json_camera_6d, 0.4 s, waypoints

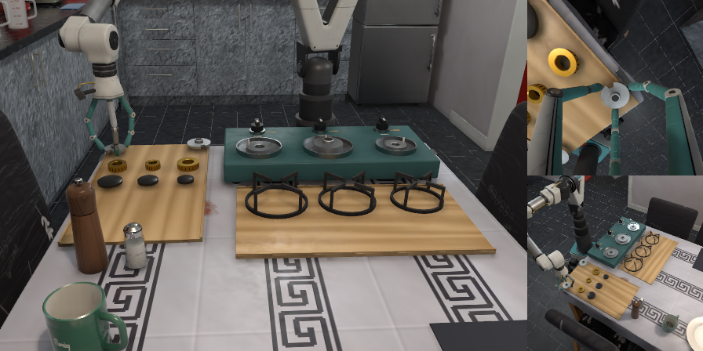R -408 -78 1355, -1 90 44, -38 -41 83, 58, tips 0 -34 199, 31 18 199, -31 18 200. Base. Camera 549, 1 -90 -44
{"arm": {"position": [-0.408, -0.078, 1.355], "rotation": [-0.925, 0.160, -0.344, -0.380, -0.412, 0.828], "gripper": 0.058, "thumb": [0.000, -0.034, 0.199], "index": [0.031, 0.018, 0.199], "middle": [-0.031, 0.018, 0.200]}, "base": [0.000, 0.000, 0.000]}

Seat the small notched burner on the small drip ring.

{"arm": {"position": [-0.408, -0.078, 1.355], "rotation": [-0.925, 0.160, -0.344, -0.380, -0.412, 0.828], "gripper": 0.037, "thumb": [0.000, -0.023, 0.197], "index": [0.018, 0.010, 0.197], "middle": [-0.018, 0.010, 0.197]}, "base": [0.000, 0.000, 0.000]}
